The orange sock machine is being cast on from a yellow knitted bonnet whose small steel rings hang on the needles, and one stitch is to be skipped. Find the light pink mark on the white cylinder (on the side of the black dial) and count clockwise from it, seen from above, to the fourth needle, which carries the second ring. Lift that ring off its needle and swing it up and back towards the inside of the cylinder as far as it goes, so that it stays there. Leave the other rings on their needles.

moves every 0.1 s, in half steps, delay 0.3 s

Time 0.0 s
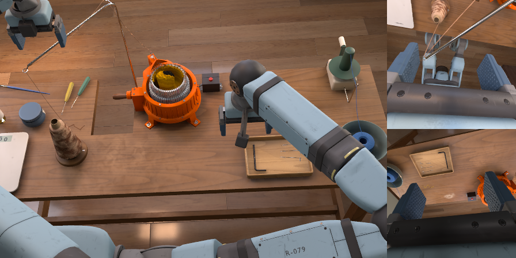C557 R518724402500600500400500498094e573671318 L395699453500600500600500502094e311667400

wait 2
R502500500500498500500
R506500499500494500500
R511500496500490502500e505510491
R515500495500486502500e506512487
R517500495500482502500e507518484
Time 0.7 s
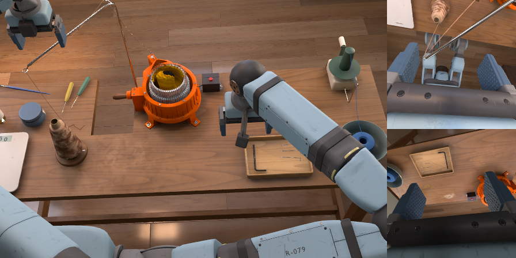C557 R518724402500600500400500497094e573672318 L395699453500600500600500502094e311667400

R519502495500480502500e509522482
R521504494503476504500e509526482
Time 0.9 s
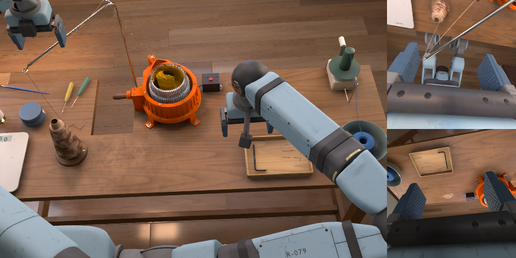C557 R519724401499600500400499492094e574673317 L395698453500600500600500502094e311667400

R521506494503470504500e511530482
R521506492501466504500e511534484
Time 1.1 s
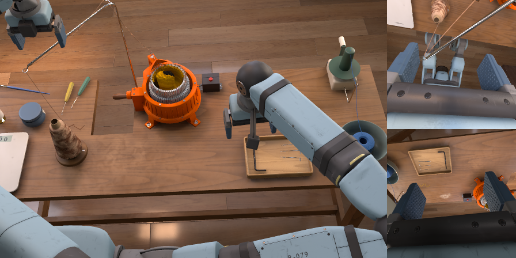C557 R522724400498600500402498483094e575676315 L395699453500600500600500502094e311667400

R521508494501464506500e511538484
R520510497503460506500
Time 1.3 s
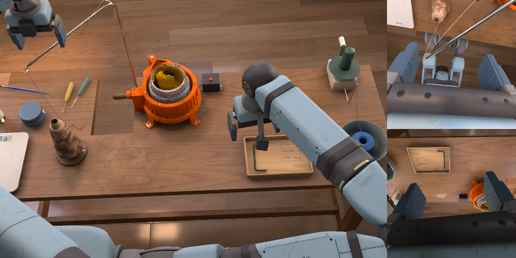C557 R524725400497600501403497474094e576680313 L395698453500600500600500502094e311667400

R515512495503454506500
R512512498503452506500e511550496
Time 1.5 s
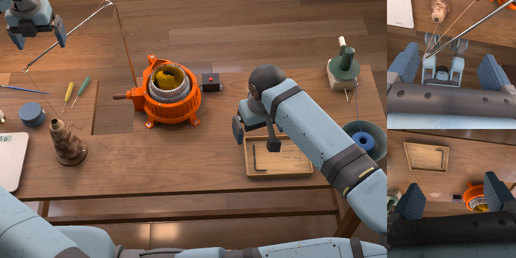C557 R527726399494600501409495458094e577684311 L395699453500600500600500502094e311667400

R510514500505448505500e509554505
R507516503505446505500e509552505
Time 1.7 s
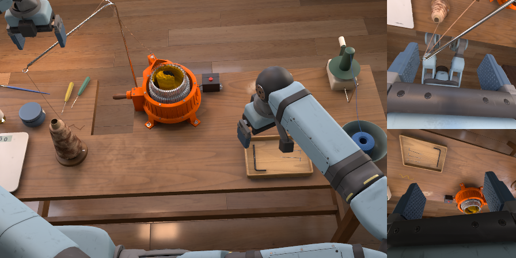C557 R528727399492600501416494446094e579688310 L395699453500600500600500502094e311667400

R501516506505442505500e506548513
R495514509507440505500e505550519
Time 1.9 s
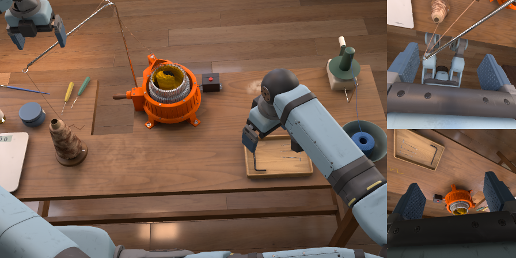C557 R530728399489599501432493427094e580694310 L395698453500600500600500502094e311667400

R490512514507438505500e504550526
R487510517507436505500e501544530
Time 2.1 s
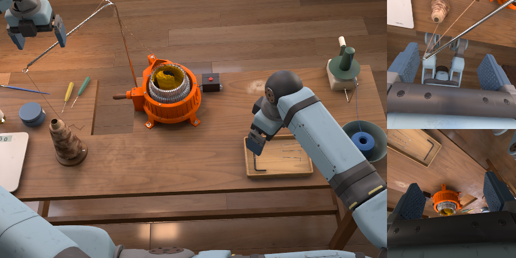C557 R530730399487599500450493414094e580700311 L395699453500600500600500502094e311667400

R485512517507436505500e500540533
R481508518509436503500e498534537 Le500502500
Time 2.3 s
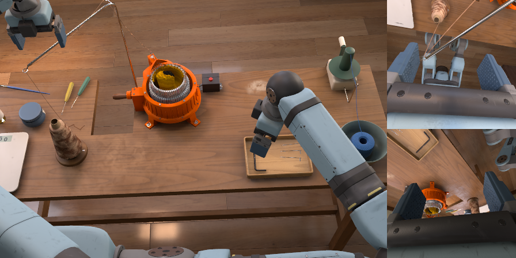C557 R529731400485599500467495406094e581705314 L395698453500600500600500502094e311667400

R477504518508436501500e499528539
R474498523510432500500e496524549
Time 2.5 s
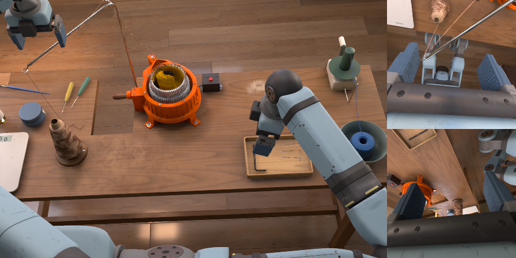C557 R528732402483599498491497400094e581710317 L395699453500600500600500502094e311667400

R474498523508438501500e494514548
R475498521506442499500e495510541
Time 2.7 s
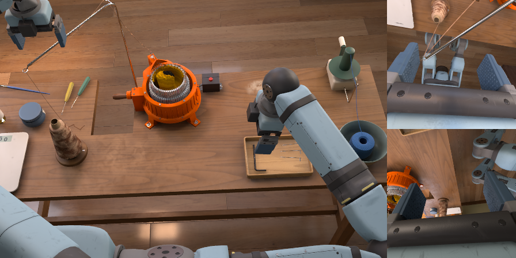C557 R526733404483598497514500401094e580713322 L395699453500600500600500502094e311667400

R477494518506444499500e491506544
R477492518508448499500e492502538
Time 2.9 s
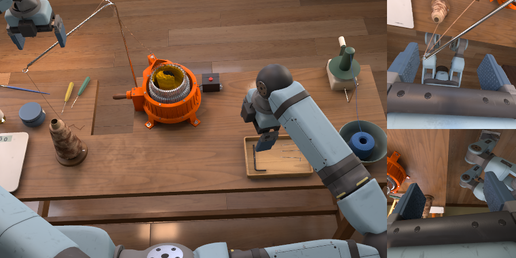C557 R522733407484599496545504411094e580715327 L395699453500600500600500502094e311668400

R478492516506452497500e492498536
R480492516505456495500e493496532
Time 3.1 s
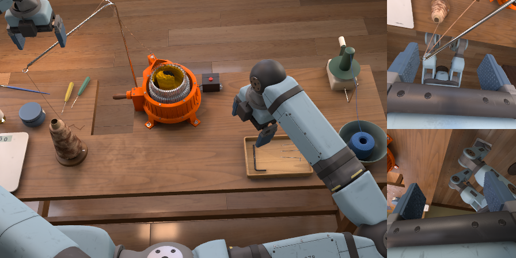C557 R520733409485599495559505419094e579716332 L395699453500600500600500502094e311668400

R482492513503462495500e495494527
R486490511504468497500e494494523
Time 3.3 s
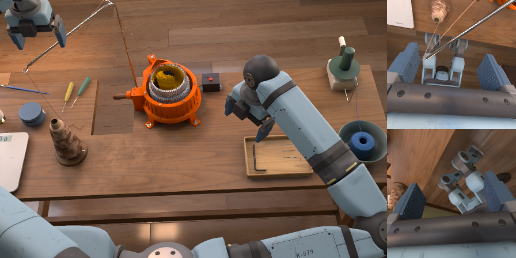C557 R517732411487599495574506433094e578716336 L395699453500600500600500502094e311667400

R488490510504472497500e494494523
R491494508502478498500e493496519
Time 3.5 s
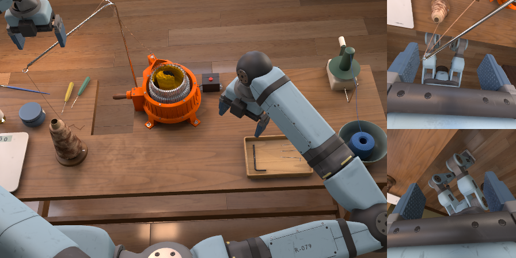C557 R515731412490599494584506446094e577715339 L395698453500600500600500502094e311667400

R493494505502484498500e496496513
R494496503500490498500
